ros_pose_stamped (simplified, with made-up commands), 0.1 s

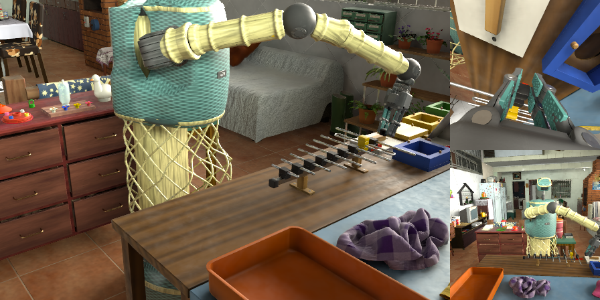R 822 171 104, -10 -43 -90, 97 -23 0, 22. Base. Camera 1285 -1587 706, -52 77 -37, 83 56 0
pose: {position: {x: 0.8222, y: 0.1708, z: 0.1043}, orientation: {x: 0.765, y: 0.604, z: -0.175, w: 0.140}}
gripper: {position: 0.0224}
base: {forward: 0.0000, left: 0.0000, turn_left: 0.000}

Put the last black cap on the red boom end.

pose: {position: {x: 0.8234, y: 0.1707, z: 0.0920}, orientation: {x: 0.765, y: 0.604, z: -0.175, w: 0.140}}
gripper: {position: 0.0094}
